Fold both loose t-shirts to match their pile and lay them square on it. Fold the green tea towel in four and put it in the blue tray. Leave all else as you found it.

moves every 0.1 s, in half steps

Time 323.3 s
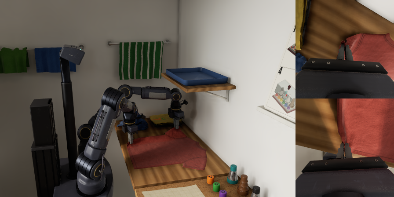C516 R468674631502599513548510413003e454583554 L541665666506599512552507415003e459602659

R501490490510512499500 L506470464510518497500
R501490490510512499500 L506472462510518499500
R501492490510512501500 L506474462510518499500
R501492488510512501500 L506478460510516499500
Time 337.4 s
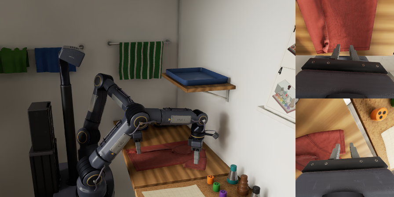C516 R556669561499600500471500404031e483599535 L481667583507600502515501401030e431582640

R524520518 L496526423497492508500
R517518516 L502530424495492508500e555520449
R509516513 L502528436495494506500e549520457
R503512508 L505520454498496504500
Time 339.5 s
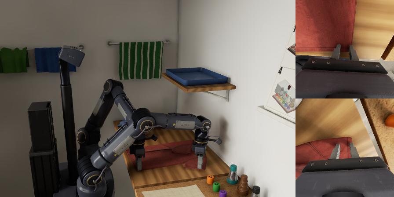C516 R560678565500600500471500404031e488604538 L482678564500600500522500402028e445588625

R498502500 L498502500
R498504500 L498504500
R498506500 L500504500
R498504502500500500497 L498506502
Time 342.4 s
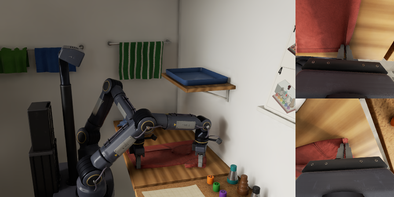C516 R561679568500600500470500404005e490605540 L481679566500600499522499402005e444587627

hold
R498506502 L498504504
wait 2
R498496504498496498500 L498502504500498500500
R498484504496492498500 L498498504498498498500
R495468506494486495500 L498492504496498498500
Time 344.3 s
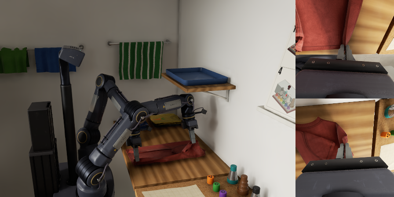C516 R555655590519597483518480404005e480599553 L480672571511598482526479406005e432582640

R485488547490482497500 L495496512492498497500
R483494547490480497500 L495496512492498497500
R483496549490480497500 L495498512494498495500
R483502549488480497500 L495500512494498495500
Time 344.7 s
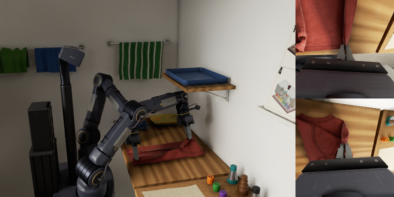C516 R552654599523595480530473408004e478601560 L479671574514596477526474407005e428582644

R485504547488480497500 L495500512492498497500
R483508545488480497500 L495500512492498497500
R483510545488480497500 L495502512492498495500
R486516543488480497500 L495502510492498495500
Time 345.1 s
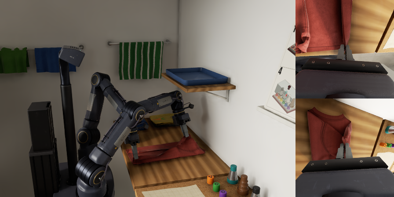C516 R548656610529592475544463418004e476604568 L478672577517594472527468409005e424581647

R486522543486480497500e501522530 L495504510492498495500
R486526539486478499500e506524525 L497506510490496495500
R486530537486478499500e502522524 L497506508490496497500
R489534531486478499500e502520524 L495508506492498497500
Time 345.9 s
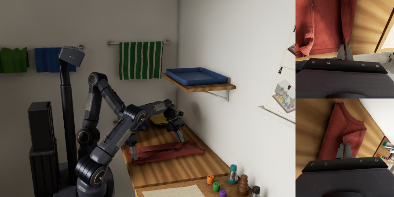C516 R544671623539586467562449440004e476612578 L477675580523590463528457414005e420582652

R498526502500498500500 L498506500498500500500
R498514500
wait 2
L498500498
hold
R500498498
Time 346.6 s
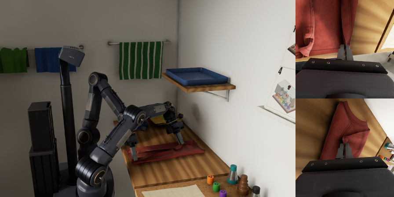C516 R544674623539586468562449440004e476612579 L477676580523590462528456415005e420582652

R500496496
hold
hold
hold
R498498500504500502504 L498498500506500499504
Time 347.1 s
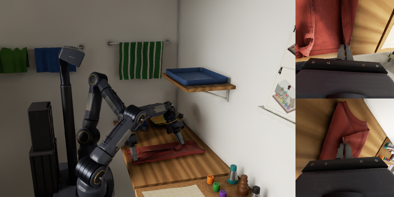C516 R545674623539586468562449440004e477612579 L477676580523590462528456415005e420582652

R498498500507502507516 L498496500510498497516
R500498498513504511500 L498496498517496494500
R500498500517504514526 L498496500521496494522
R500496498519504516500 L498496498525496494500
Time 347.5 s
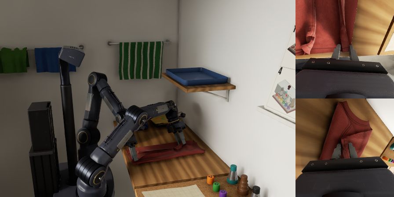C516 R545674623532591474564459435030e479612576 L477675580526593473529466411030e420581648

R500498498521504516500 L500498498525496492500
R500502496523502514500 L503500494527498493500
R500506496523500514500 L501502492526498497500
R501504494523502512500 L501502492524498498500
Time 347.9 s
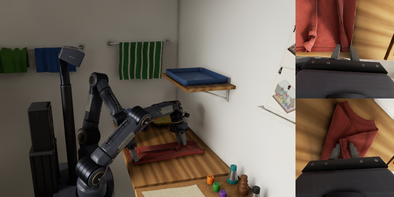C516 R545674623520597489567478429030e483611569 L477675579530595492530482406030e423580641

R500504498521502512500 L500502496522500498500
R491502507515500508500 L497502506518500498500
R482500518510500503500 L492502519512500501500
R473498525506500501500 L489500529506500503500
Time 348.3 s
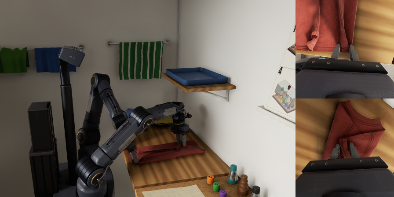C516 R544675624514599500567491427030e485610564 L477676580531595505530495405030e426580636

R471500529506500501500 L488498535504500502500
R473500529 L489498533
R475496528 L489498529502500504500
R476498522 L491498527
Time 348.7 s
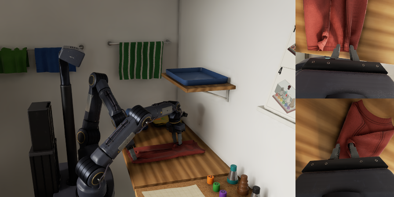C516 R538675631514599503567493426030e483609566 L475676588529596506530497405030e422580641

R481498512500498500500 L492498523500502504500
R483492504500496500500 L492494521500504504500
R484488500500494500500 L494488520502504504500
R486482499500494500500 L494480518502506502500
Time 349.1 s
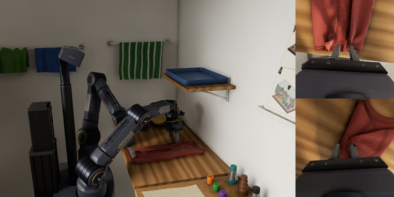C516 R534674632514599503569493428030e482608567 L474675593526596506528498404030e419580645

R486474497500494500500 L496474518502506502500
R486470497498494500500 L496470516502506502500
R488470497498494500500 L497468512502506502500
R492474499500496500500 L499472508500504502500
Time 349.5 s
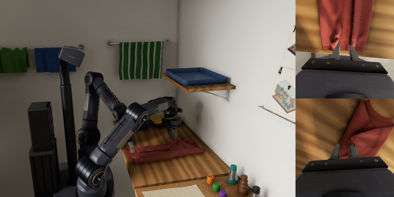C516 R532668632514599503572492431030e480605566 L473669596525597506523500403030e414580649

R494480499500496500500 L500478504500502502500
R496488500 L498488502
hold
hold
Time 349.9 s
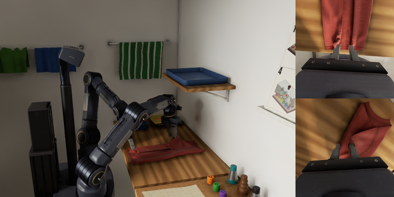C516 R531666632514599503574492433030e479605565 L473666597524597505523500403030e412580650

hold
hold
hold
L500500498
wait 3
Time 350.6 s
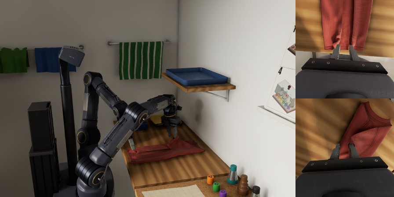C516 R531666632514599503574492433030e479605565 L473666597524597505523500403030e413580650

R505494486
R513492475
R517490466
R520488462
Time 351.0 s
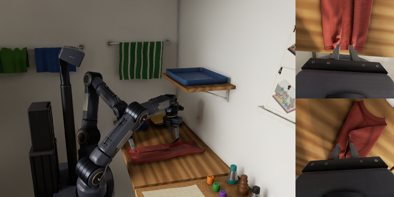C516 R535664627514599503574492433030e480604563 L473666597524597505523500403030e413580650

R519488466
R515494475
R510498485
R505502494
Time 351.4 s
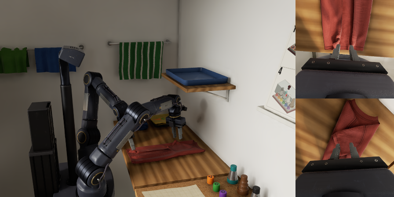C516 R538663622514599503574492433030e481603559 L473666597524597505523500403030e413580650

R497512510
R494524520
R494528523
R494530523
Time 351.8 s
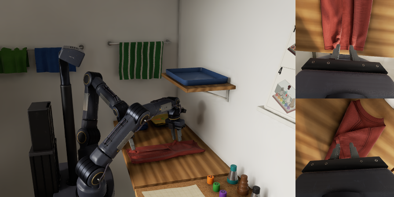C516 R537669626514599503574492433030e482605562 L473666597524597505523500403030e413580650

R492528521
R492526517
R493520511
R493514507
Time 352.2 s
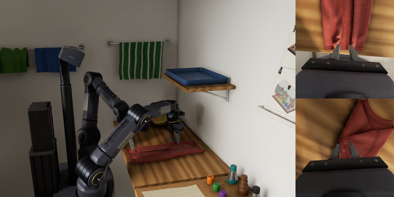C516 R536674630514599503574492433030e482607565 L473666597524597505523500403030e413580650

R496506504
hold
hold
R499486494500496502500 L499496510502506502500
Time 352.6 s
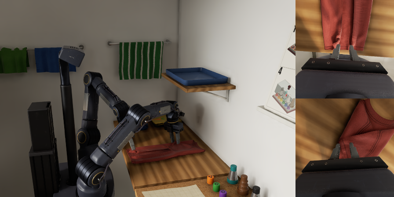C516 R535674630513599503574492433030e482607565 L473666597524597505522500402030e413580650

R499474490498490502500 L500492524502512502500
R500464484498486504500 L502488538504516504500
R500460478498482504500 L505486549503520506500
R505468470500480504500 L513488548502524504500
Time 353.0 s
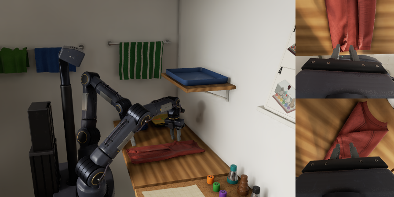C516 R536668627511599503580493441030e482606563 L474664605521598504511502401030e408581653

R506482464502480502500 L516494544500526502500
R508488461504480502500 L516496542500528502500
R510490459504480502500 L516496538500526502500
R513492453504480500500 L518496538500526502500
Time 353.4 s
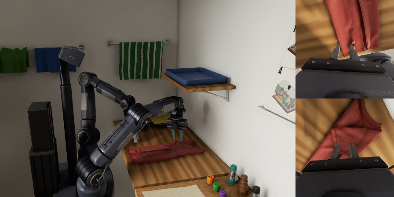C516 R538665618508599507589496455030e483603555 L478663615520598499488501401030e404582656

R513492453504480500500 L521496536498526502500
R513492451504480502500 L523496534498526502500
R513494451504480502500 L525498533500528502500
R513494453504480500500 L527498529500528502500
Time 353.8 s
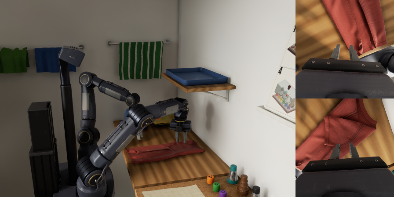C516 R542664608506599511595498469030e484601545 L484662623517598494468500405030e405582656

R514494457504480500500 L528498525498526502500
R514496463504480502500 L530498521498526502500
R511498469504480502500 L534498517500526500500
R511498473502480500500 L537500514500526500500
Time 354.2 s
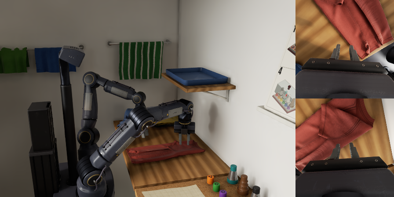C516 R545663601503599514598500482030e486601539 L490662627515598490453498412030e410582656

R510498477502482500500 L541500510498526500500
R510500481504484500500 L545500509498526500500
R512502481504484500500 L550500507498528500500
R514502483502484500500 L554500503498528500500
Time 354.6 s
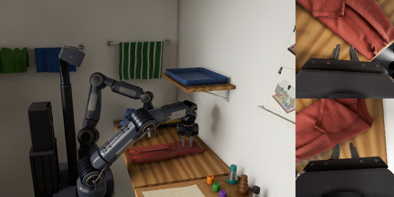C516 R548664596500599517600500497030e487603535 L501662629511598485434496425030e420583656

R513502487502484500500 L556502504498526500500
R515504489504484500500 L562504504498526500500
R515504489504484500500 L564504504498526500500
R515504491502484500500 L566504503498526500500
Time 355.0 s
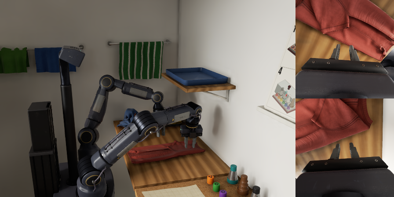C516 R551665594498598519600500509030e490606534 L515663631507598482420495440030e434587656

R515504493502484500500 L568506501498526498500
R514504497502486500500 L568506499498526498500
R514506501502486500500 L568506499500524498500
R514506505502488498500 L573508497500520496500
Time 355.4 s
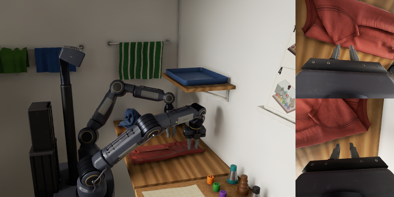C516 R554666594496598520598501519030e493610536 L529665631505598480411495454030e449595655

R513506509502490498500 L577510494500520496500
R515506514500490498500 L577510490500518496500
R513508515500490498500 L576510485501516494500
R509504511500492498500 L559508488500512496500
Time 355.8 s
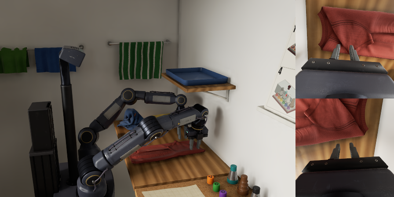C516 R558668597495598520596499527030e496614540 L548668629504598479405498468030e465607650

R505502509 L541506492500508496500
R501500506500498498500 L522502496
L506500499500502498500
hold
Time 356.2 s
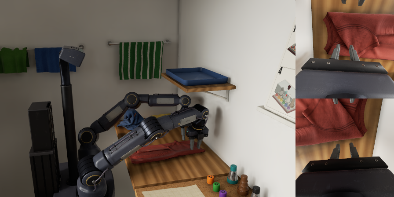C516 R559668598496598520596498529030e497615541 L552668628505598479404499471030e471612647

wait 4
L498496500
hold
hold
hold
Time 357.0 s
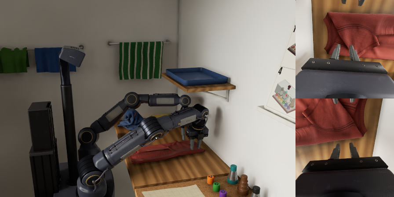C516 R559668598496598520596498529030e497615541 L552668628505598479404499471030e471612647

B503504500
B509513500
R500500502 B517522500
B519526501
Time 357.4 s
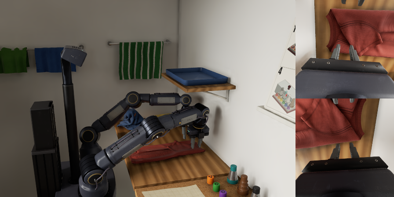C516 R561668601496598521596498529030e499615547 L554668631505598480404499471030e473612653

B515521501
hold
hold
L495496493502500500500
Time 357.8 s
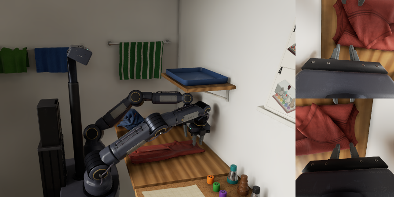C516 R564668610496598520596498529030e502615553 L557668640505598479404499471030e475612659

L498500500
hold
hold
hold
